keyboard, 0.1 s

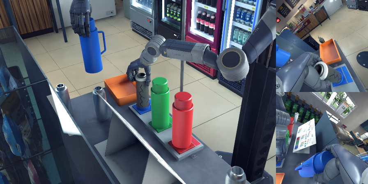R -225 419 1097, 0 100 0, 1 0 -100, 69, tips 16 5 125, 21 89 125, 4 89 125, -12 81 122, -27 84 109. L -20 669 1101, 0 100 0, 66 0 -75, 55, tips 15 -10 125, 21 -79 125, 4 -80 125, -12 -78 122, -27 -76 109. Base. Camera 844, -3 55 83, 100 6 0

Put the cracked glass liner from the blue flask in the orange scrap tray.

R> x15 L> x1 middle 0 2 0 ring 0 1 0 little 0 2 0
